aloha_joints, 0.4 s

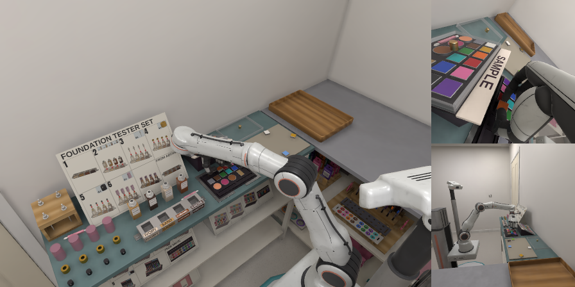R joints -19 29 75 -79 120 68, 634 40 24, -11 -10 -99, 0 -99 10, 8, tips 24 46 155, 25 87 157, 9 64 89, -14 61 79, -31 60 72. Torso joints 296. Base. Camera -45 585 930, 60 -46 -66, -61 -79 0
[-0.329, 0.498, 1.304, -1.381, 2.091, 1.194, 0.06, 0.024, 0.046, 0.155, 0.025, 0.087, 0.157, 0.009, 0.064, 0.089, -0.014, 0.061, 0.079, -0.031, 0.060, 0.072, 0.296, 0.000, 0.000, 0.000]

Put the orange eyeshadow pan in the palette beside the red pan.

[-0.331, 0.510, 1.305, -1.386, 2.094, 1.206, 0.00, 0.026, 0.053, 0.152, 0.026, 0.080, 0.153, 0.009, 0.064, 0.089, -0.014, 0.062, 0.079, -0.031, 0.060, 0.072, 0.296, 0.000, 0.000, 0.000]
